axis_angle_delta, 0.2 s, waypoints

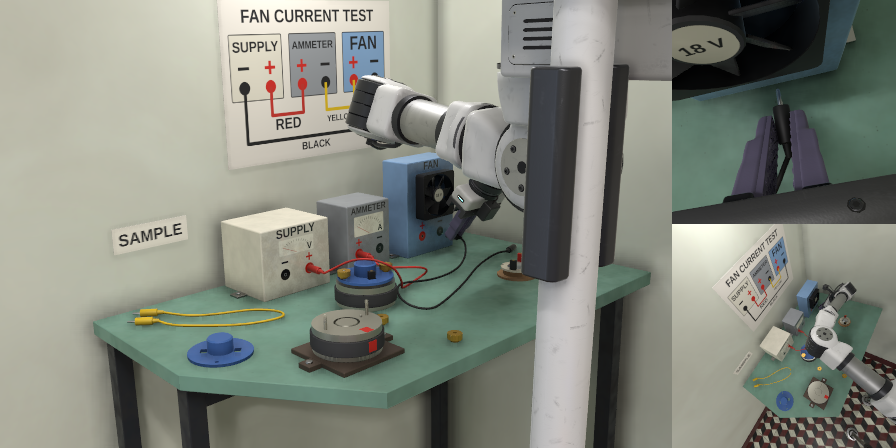R 765 -395 49, 58 3 -81, 5 -100 0, 12. Base. Camera -249 675 435, 77 -59 -24, -61 -79 -3

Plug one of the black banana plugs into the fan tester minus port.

position: 0.1 -0.4 0.0; rotation: 0.10 0.27 -0.96 0.1; gripper: 0.0
base: 0.0 0.0 0.0
